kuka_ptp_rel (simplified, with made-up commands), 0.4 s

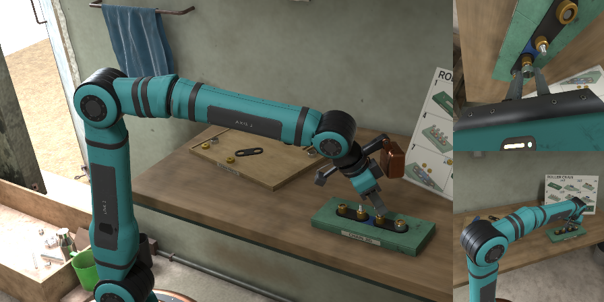R joints 56 4 100 12 54 -28, 491 -575 935, 35 -23 -91, 54 84 0, 24. Camera -495 -1451 1809, 49 74 -46, 78 -61 -14

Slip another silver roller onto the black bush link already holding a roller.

PTP_REL {A1 -0.05, A2 0.26, A3 1.25, A4 0.22, A5 -1.49, A6 -0.34}
GRIP(0.3)
